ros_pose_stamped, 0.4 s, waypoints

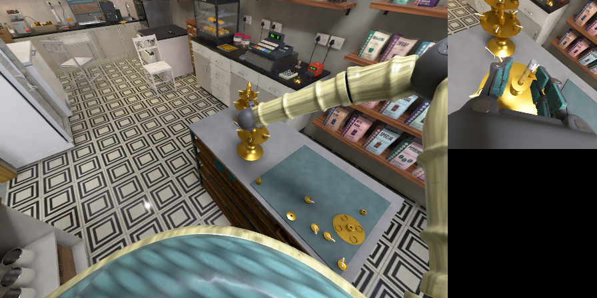R 826 147 1092, 79 0 -62, 1 -100 0, 47. Base. Camera 123 30 1643, 62 26 -74, 39 -92 0
pose: {position: {x: 0.8259, y: 0.1475, z: 1.0917}, orientation: {x: -0.899, y: -0.004, z: -0.437, w: 0.000}}
gripper: {position: 0.0467}
base: {forward: 0.0000, left: 0.0000, turn_left: 0.000}

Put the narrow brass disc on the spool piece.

pose: {position: {x: 0.8193, y: 0.1478, z: 1.0955}, orientation: {x: -0.899, y: -0.004, z: -0.437, w: 0.000}}
gripper: {position: 0.0465}
base: {forward: -0.0001, left: 0.0000, turn_left: 0.000}
